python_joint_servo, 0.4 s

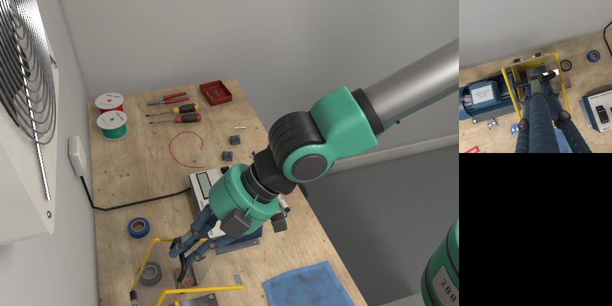R joints 8 -8 40 89 0 20 -36, 812 -111 344, 62 -9 -78, 34 -86 37, 17. Torso joints 171. Camera 849 284 951, -22 -70 -68, -96 29 0
arm.servo_j([0.140, -0.140, 0.701, 1.559, -0.003, 0.342, -0.628])
arm.gripper.move(0.017)
torso.move(0.171)

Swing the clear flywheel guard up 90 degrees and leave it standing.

arm.servo_j([0.127, 0.063, 0.584, 1.334, -0.004, 0.619, -0.636])
arm.gripper.move(0.000)
